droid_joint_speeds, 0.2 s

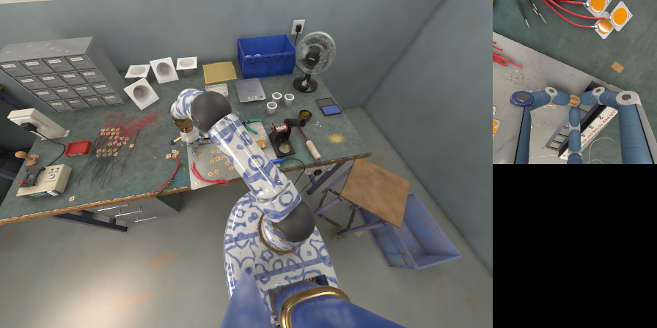R joints -31 55 0 75 -1 48 34, 558 289 765, 4 0 -100, 100 -5 4, 18, tips 0 -17 132, 15 8 133, -15 8 132. Torso joints 474. Base. Camera 4 137 1481, 48 -11 -87, -22 -98 0

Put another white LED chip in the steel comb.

[0.00, 0.01, 0.00, 0.00, 0.00, 0.00, 0.00, 0.98, 0.000, 0.000, 0.000, 0.000, 0.000, 0.000, 0.000, 0.000, 0.000, 0.000, 0.000, 0.000, 0.00]
